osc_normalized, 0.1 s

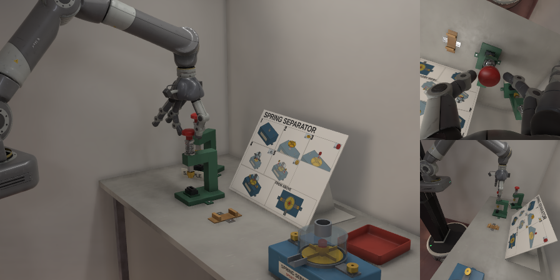R 676 -137 1059, 0 0 -100, 3 100 0, 58, tips 0 -42 176, 30 124 157, 0 39 178, -30 124 157. Base. Camera -626 -1369 1528, 72 64 -27, 65 -76 -3

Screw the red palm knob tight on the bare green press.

[-0.003, -0.001, 0.001, -0.001, 0.003, 0.182, 0.23, 0.000, 0.000, 0.000, 0.000, 0.000, 0.000, 0.000, 0.000, 0.000, 0.000, 0.000, 0.000, 0.000, 0.000, 0.000]
